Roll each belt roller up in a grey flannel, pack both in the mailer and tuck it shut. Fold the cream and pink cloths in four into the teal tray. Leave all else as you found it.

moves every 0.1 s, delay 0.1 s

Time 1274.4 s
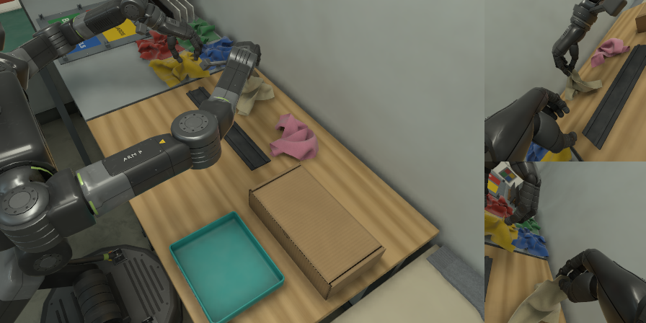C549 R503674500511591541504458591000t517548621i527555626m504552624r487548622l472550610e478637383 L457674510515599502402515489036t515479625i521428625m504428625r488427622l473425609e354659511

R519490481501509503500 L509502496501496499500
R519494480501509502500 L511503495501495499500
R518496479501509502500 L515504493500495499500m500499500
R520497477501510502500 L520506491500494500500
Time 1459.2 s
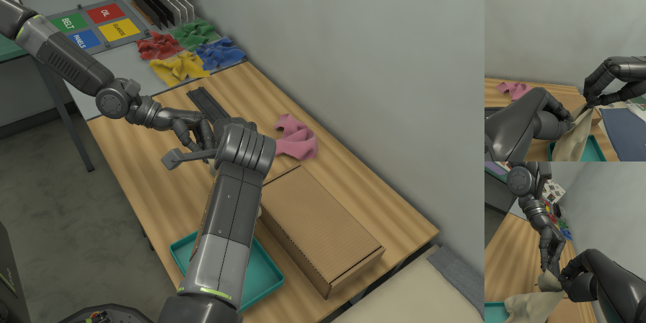C549 R493638371497598521486479597000t515552620i521556625m503557625r487552622l472554610e482604263 L482648382549555433418504443000t515458624i521449626m504454624r487453622l473451609e376581418

hold
hold
hold
hold
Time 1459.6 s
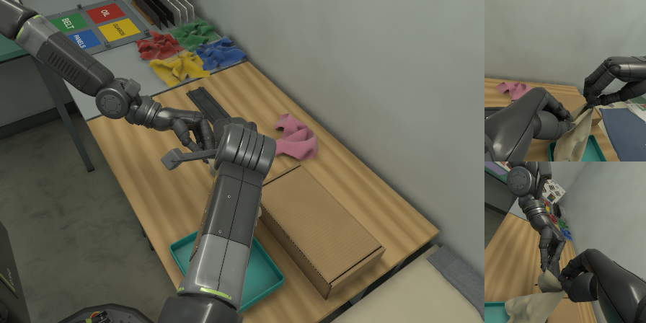C549 R493638371497598521486479597000t515552620i521556625m503557625r487552622l472554610e482604263 L482648382549555433418504443000t515458624i521449626m504454624r487453622l473451609e376581418

hold
hold
hold
hold
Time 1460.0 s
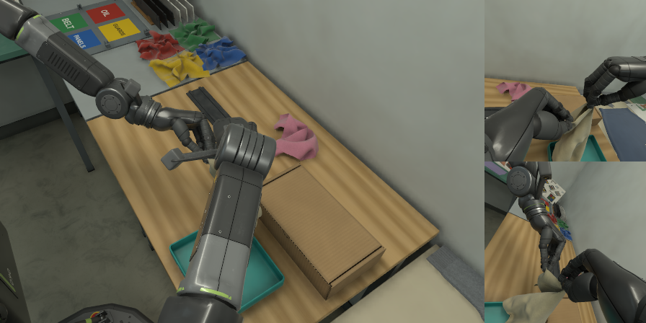C549 R493638371497598521486479597000t515552620i521556625m503557625r487552622l472554610e482604263 L482648382549555433418504443000t515458624i521449626m504454624r487453622l473451609e376581418

hold
hold
hold
hold
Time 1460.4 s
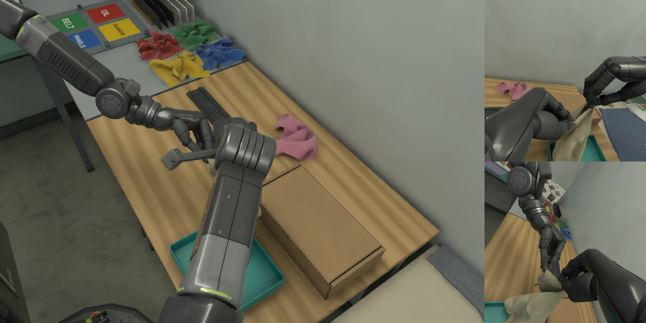C549 R493638371497598521486479597000t515552620i521556625m503557625r487552622l472554610e482604263 L482648382549555433418504443000t515458624i521449626m504454624r487453622l473451609e376581418

hold
hold
Rt504517491 L499498500500501500500
Rt503509496i499489496m502494498r500502500l500502500 L499498500501503500500
R499498499t501493502i499497499m501499499r500506500l500505500 L499498500501504500500
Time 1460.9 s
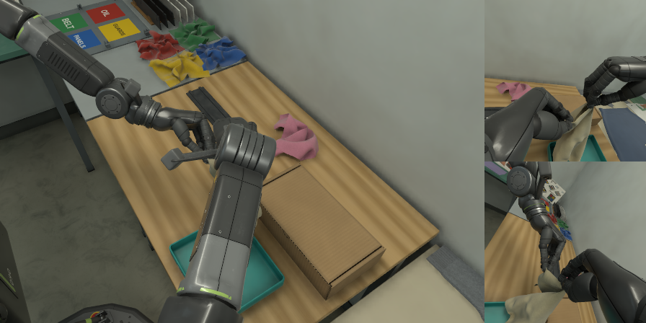C549 R493638371497598521486479597000t515552620i521556625m503557625r487552622l472554610e482604263 L482648382548556432417504444000t515458624i521449626m504454624r487453622l473451609e376581419

R499498499500501500500t500485504i499502500m501501500r500507500 L498499500501504501500
Rt499480504i499505500m500505500r500508500l500507500 L498498500501504501500
R499498499t500486503i500503500m500504501r500503500l500504500 L498498501501505501500
R499498499501500500500t500490501i500506500m500506500r500506500l500507500 L499498500501506500500
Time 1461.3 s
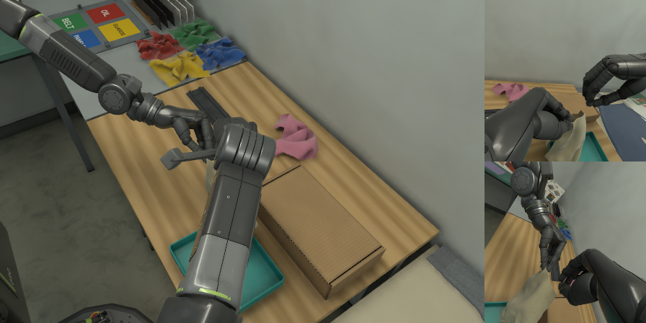C549 R493638371497598521487479597009t515536624i521559625m504559625r487560622l472560610e482604263 L482648382543557430414503449000t515457624i521449626m504454624r487453622l473451609e374585423

R499498499t500497500i500503500m500502500r500503500l500504500 L499498501502506500500
R499498499501501500500t500495500i500506500m500505500r500506500l500507500 L499497501502506500500
R500498498t500498500i500503500m500503500r500503500l500503500 L498497500503506501500
R501498496500502501500t500496500i500504500m500505500r500504500l500504500 L497497500504507500500
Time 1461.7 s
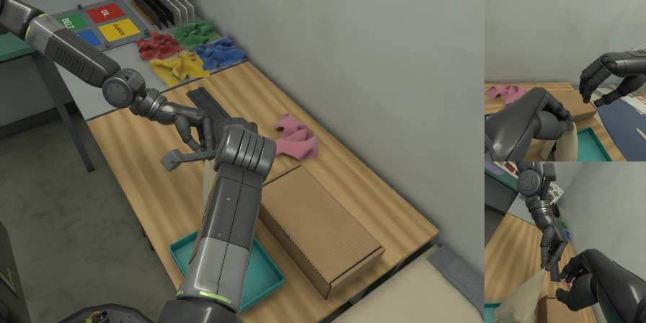C549 R493637371497597522488478597020t515529624i521564625m504564625r487565622l472567610e482604262 L481648382537559428410504457000t515457624i521449626m504454624r487453622l473451609e373590429

R502497495500503503500m500503500 L497496500505509500500e497523519
R503497494501504504500t500497500i500503500m500503500r500503500l500503500 L497495501506510500500
R505497493501505505500t500497500i500503500m500502500r500503500l500503500 L497494503507511500500
R506497491500505507500m500502500 L496493502508511500500
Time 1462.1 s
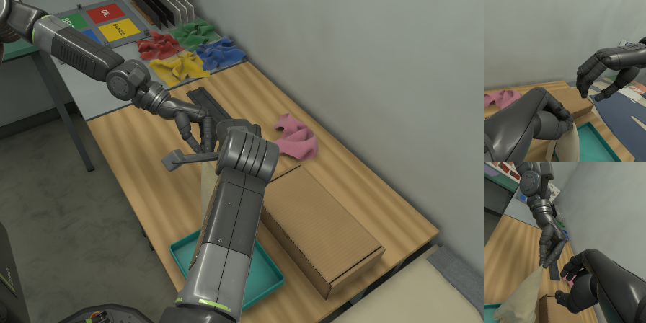C549 R494637369494597523493477597027t515526624i521568625m504568625r487569622l472570610e481604259 L480646382527565429405506470000t515457624i521449626m504454624r487453622l473451609e372600436

R507496490500506508500t500497500i500503500m500503500r500503500l500503500 L496492501509511500500
R506497491500507508500 L496491500509509500500
R505498492500507507500 L496491501509507500500
R504499494501507507500 L497490503509505500500
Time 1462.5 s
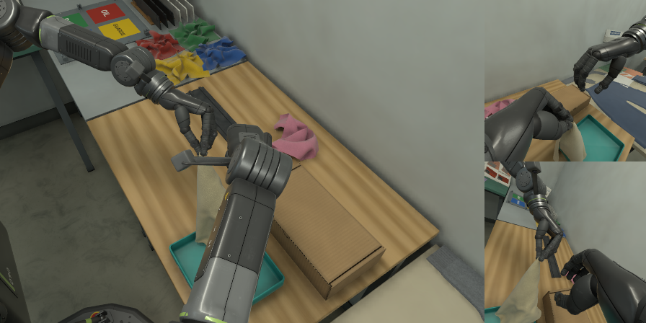C549 R497636365485596524505476597033t514523624i521571625m504571625r487572622l472573610e481605257 L479644383517574435402509484000t515457624i521449626m504453624r487453622l473451609e373603438

R503499495501507507500 L497489504509503500500
R503501495501507508500 L496488505508502499500
R503502495501508509500 L495487505508502498500
R502503496501508509500 L495487506509502498500
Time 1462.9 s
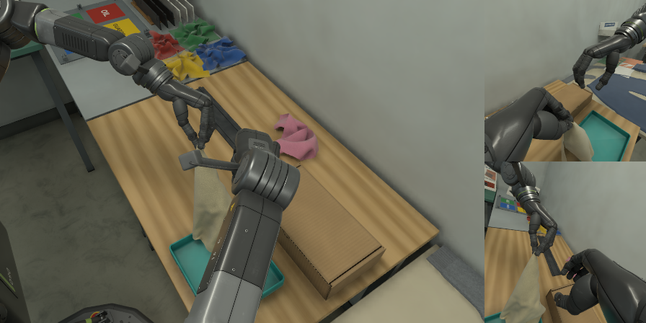C549 R499636363477594527517476596034t514523624i521571625m504571625r487572622l472574610e481606254 L477640386515581444401511490000t515457624i521449626m504453624r487453622l473451609e371600436

R502503496501508508500 L495486506509501498500
R502504496501508509500e495493495 L495485507509501497500
R502504497501509509500e492485497 L494485507509501497500e492488494
R501503498501508508500e491485498 L494485507509501497500
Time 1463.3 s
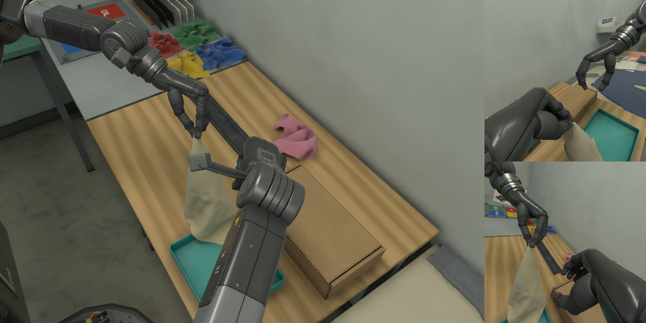C549 R500638362469589532532478592034t514523624i521571625m504571625r487572622l472574610e479604252 L476635389517587454401516494000t515456624i521449626m504454624r487453622l473451609e369596434

R500504498501508508500e493488499 L494485507509500497500
R500505499502508508500e495490500 L495485508509499497500
R500505501502507508500e496492501 L495484508508499497500
R499507502502507508500e497494502 L495485508508498496500
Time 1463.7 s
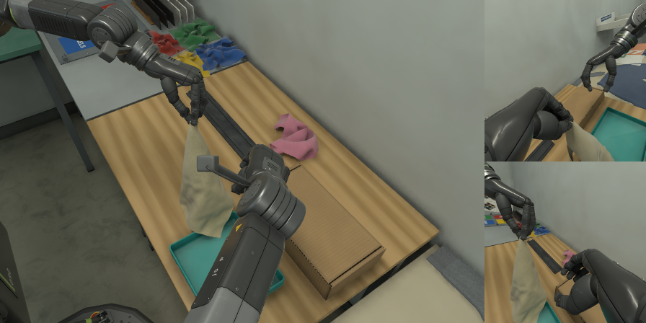C549 R500640362462584538545481587034t514523624i521571625m504571625r487572622l472574610e477600251 L474629393521592466402520496000t514456624i521449626m504454624r487453622l473451609e365591432

R498508503502507509500e498496502 L496484509508497496500
R498508504502507508500e498495503 L497483509509496496500
R497509504502507508500e499497503 L498484509509495496500
R497509504502506508500e500499503 L498484509508494495500e492490493
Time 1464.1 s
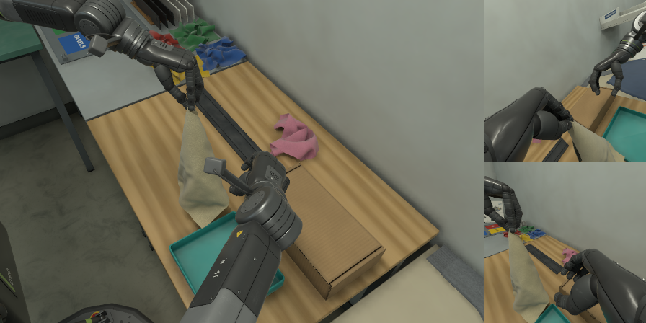C549 R500644363456578544555485582034t514523624i521571625m504571625r487572622l472574610e476598252 L474623397527594479404527494000t515456624i521449626m504453624r487453622l473451609e361586429

R497509505503506508500e502501503 L497483510507494495500t504469484e492495497
R497508506503506507500 L497485509507494495500e494498500
R497508506503506507500 L497486509506494496500e495499500
R497508505503505507500 L498487508506494496500e496498499
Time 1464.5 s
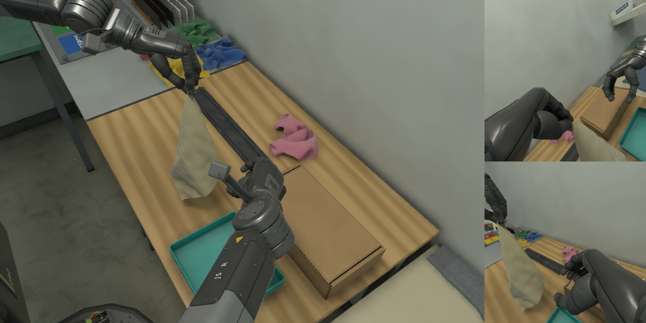C549 R499647366452571551564488576034t514523624i521571625m504571625r487572622l472574610e477599253 L473617401535593491407534489000t515456624i522449626m504453625r487453622l473451609e358584428

R496509505503505507500 L498487507505494496500e496497498
R496508506504505506500 L498487506505493495500e496498498
R496508506504506506500e503505503 L498488507505492495500e498500500
R495508507504506506500e503505503 L498488507504492495500e500501501
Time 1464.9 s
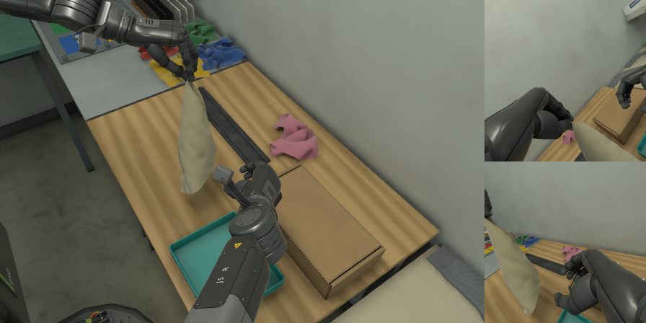C549 R498651369449563558570491570034t514523624i521571625m504571625r487572622l472574610e479602253 L473612405541591502410541483000t515456624i521448626m504453625r487453622l473451609e357584428

R495508507504505506500e505507503 L498488507504492496500e501502502
R495508507503504506500e506511502 L498490506504493496500e501501501
R496507506503504505500e506511501 L498491505503494497500e501500500
R497505504503503504500 L498492503503495497500e500499499
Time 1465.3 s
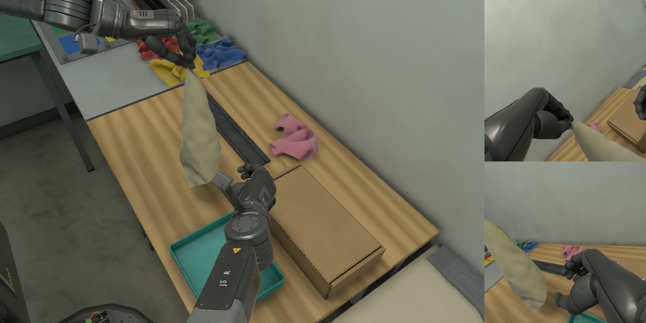C549 R496654372448556565576495565034t514523624i521571625m504571625r487572622l472574610e481606254 L473607409546588511415547476000t513454623i522448626m503451626r487453622l473451609e357584428

R497503502502502503500 L498494502502496498500e500498498
R498501501 L498497500501498499500
L499498500
hold
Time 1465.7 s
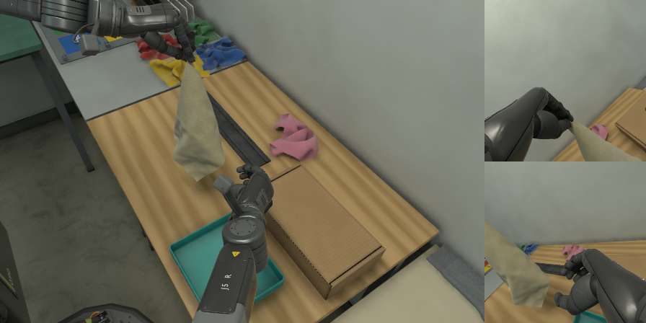C549 R495656373448553567578496563034t514523624i521571625m504571625r487572622l472574610e482608254 L473605409547587515417550473000t513454623i522448626m503450626r487453622l473451609e357584427

hold
hold
hold
hold
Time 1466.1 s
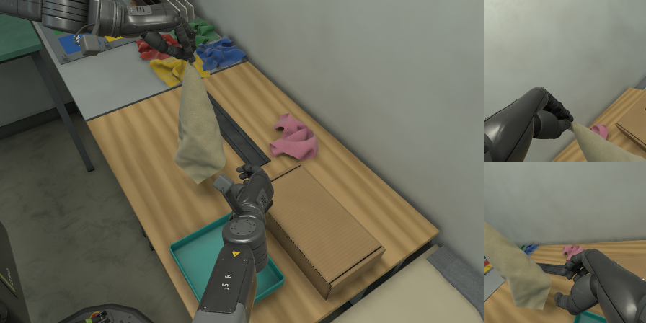C549 R496656373448553567578496563034t514523624i521571625m504571625r487572622l472574610e482608254 L473606410547587515417549474000t513454623i522448626m503450626r487453622l473451609e357584427

R498498501
hold
R498499501
hold
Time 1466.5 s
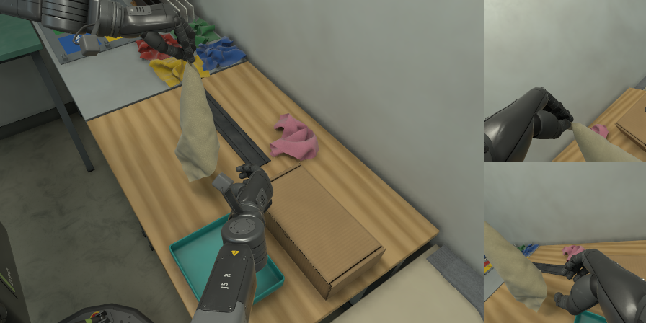C549 R495656373448553567578496563034t514523624i521571625m504571625r487572622l472574610e482608254 L473606410547587515417549474000t513454623i522448626m503450626r487453622l473451609e357584427

hold
hold
hold
hold
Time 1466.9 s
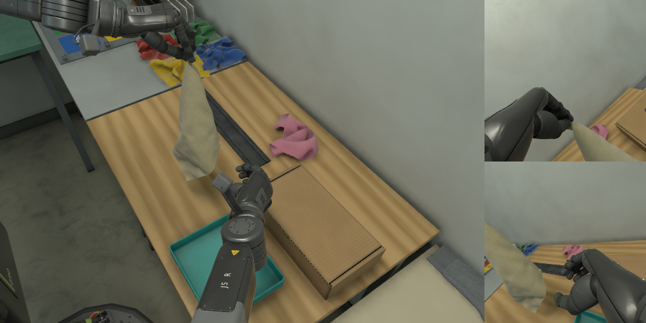C549 R495656373448553567578496563034t514523624i521571625m504571625r487572622l472574610e482608254 L473606410547587515417549474000t513454623i522448626m503450626r487453622l473451609e357584427

hold
hold
hold
hold
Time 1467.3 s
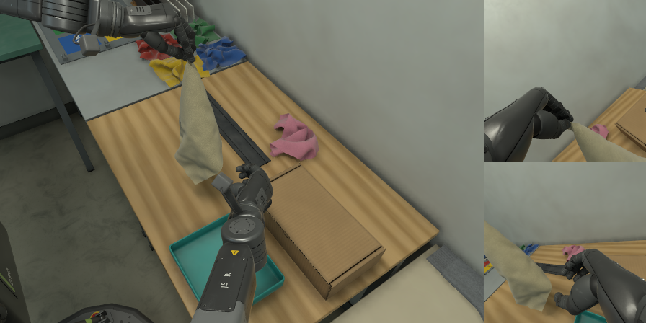C549 R495656373448553567578496563034t514523624i521571625m504571625r487572622l472574610e482608254 L473606410547587515417549474000t513454623i522448626m503450626r487453622l473451609e357584427

hold
hold
hold
hold
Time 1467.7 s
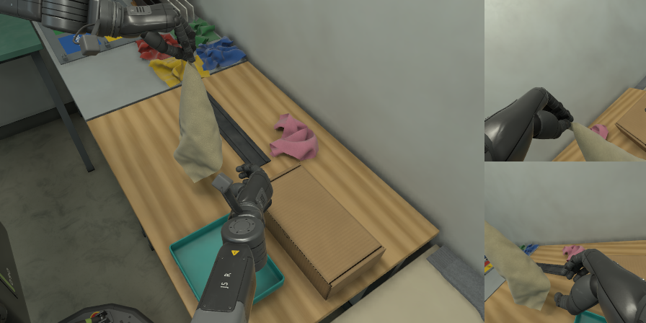C549 R495656373448553567578496563034t514523624i521571625m504571625r487572622l472574610e482608254 L473606410547587515417549474000t513454623i522448626m503450626r487453622l473451609e357584427

hold
hold
hold
hold
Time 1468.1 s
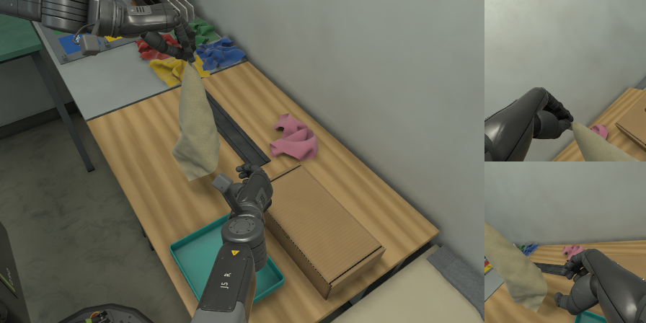C549 R495656373448553567578496563034t514523624i521571625m504571625r487572622l472574610e482608254 L473606410547587515417549474000t513454623i522448626m503450626r487453622l473451609e357584427

hold
hold
hold
hold
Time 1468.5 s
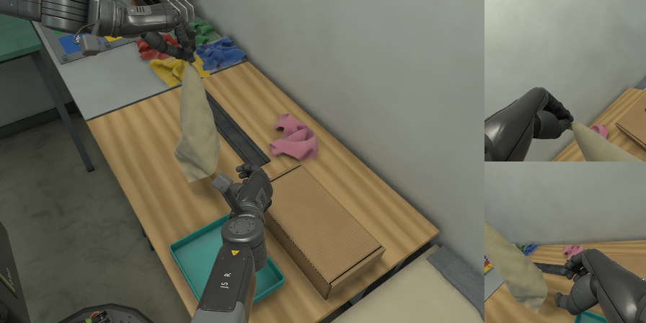C549 R495656373448553567578496563034t514523624i521571625m504571625r487572622l472574610e482608254 L473606410547587515417549474000t513454623i522448626m503450626r487453622l473451609e357584427

hold
hold
hold
hold
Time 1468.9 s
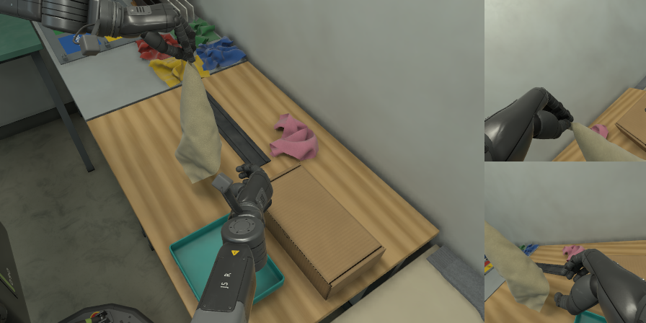C549 R495656373448553567578496563034t514523624i521571625m504571625r487572622l472574610e482608254 L473606410547587515417549474000t513454623i522448626m503450626r487453622l473451609e357584427

hold
hold
hold
hold
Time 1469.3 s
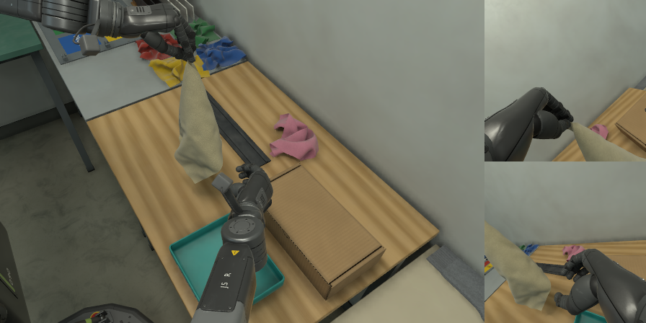C549 R495656373448553567578496563034t514523624i521571625m504571625r487572622l472574610e482608254 L473606410547587515417549474000t513454623i522448626m503450626r487453622l473451609e357584427

hold
hold
hold
hold
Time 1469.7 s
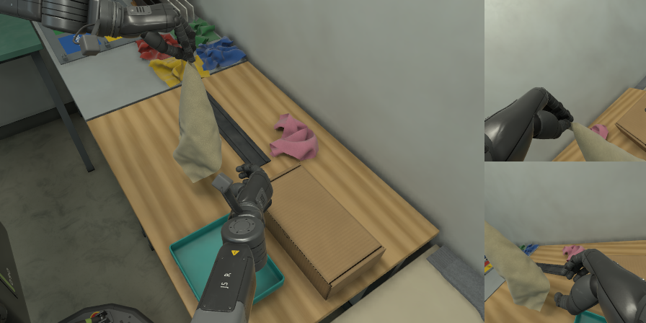C549 R495656373448553567578496563034t514523624i521571625m504571625r487572622l472574610e482608254 L473606410547587515417549474000t513454623i522448626m503450626r487453622l473451609e357584427

hold
hold
hold
hold
